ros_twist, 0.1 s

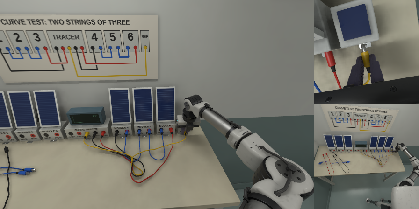R 849 -154 47, 26 2 -96, 7 -100 -1, 14. Base. Head 0 30. Camera 260 0 561, 87 0 -50, 0 -100 0

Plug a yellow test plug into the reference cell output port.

twist: {linear: {x: 0.032, y: 0.002, z: -0.006}, angular: {x: 0.00, y: 0.00, z: 0.00}}
gripper: {position: 0.000}
cmd_vel: {linear: {x: 0.000, y: 0.000}, angular: {z: 0.00}}
head: {pan: 0.00, tilt: 0.00}
